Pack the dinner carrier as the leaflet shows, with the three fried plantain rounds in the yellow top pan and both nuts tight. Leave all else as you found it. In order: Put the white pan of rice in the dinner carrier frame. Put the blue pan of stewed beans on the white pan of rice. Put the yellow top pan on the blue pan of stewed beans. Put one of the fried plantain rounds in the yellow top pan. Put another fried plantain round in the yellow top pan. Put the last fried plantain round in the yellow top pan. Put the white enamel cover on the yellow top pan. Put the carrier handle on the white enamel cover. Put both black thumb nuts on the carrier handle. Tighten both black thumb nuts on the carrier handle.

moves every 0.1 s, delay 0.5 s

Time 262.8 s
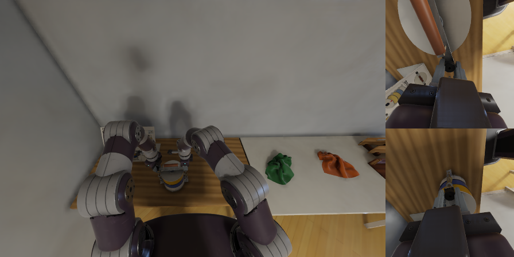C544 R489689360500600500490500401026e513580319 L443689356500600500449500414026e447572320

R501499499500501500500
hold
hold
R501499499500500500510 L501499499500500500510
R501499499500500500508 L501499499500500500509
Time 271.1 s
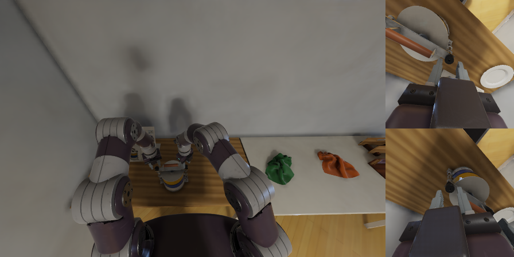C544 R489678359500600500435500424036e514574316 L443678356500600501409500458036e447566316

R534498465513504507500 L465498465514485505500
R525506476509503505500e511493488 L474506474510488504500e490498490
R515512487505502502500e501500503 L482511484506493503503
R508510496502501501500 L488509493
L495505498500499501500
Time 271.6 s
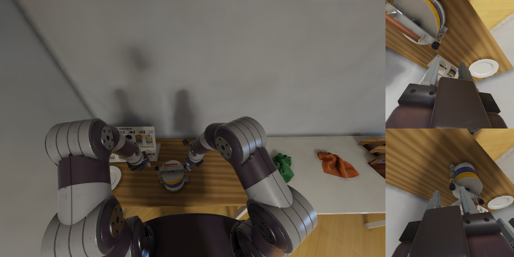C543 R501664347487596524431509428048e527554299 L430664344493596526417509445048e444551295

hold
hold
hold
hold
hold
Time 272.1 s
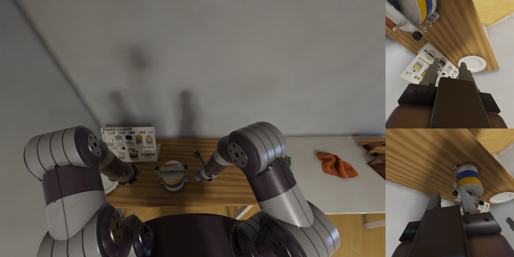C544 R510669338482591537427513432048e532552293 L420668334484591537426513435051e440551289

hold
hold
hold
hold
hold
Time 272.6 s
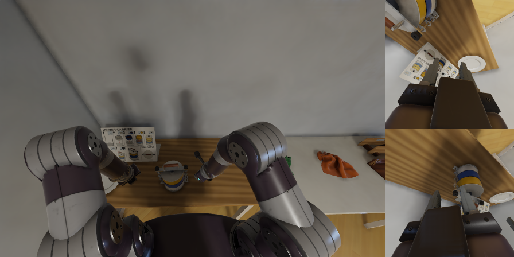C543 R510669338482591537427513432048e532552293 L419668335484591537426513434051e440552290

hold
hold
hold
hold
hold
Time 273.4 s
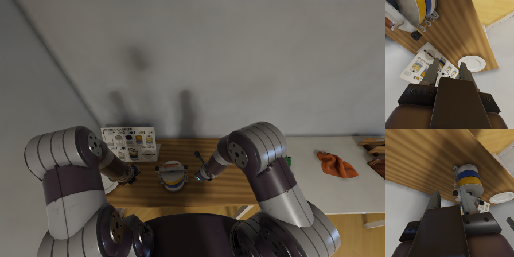C543 R510669338482591537427513432048e532552293 L420669335484592537426513434051e440552289

done
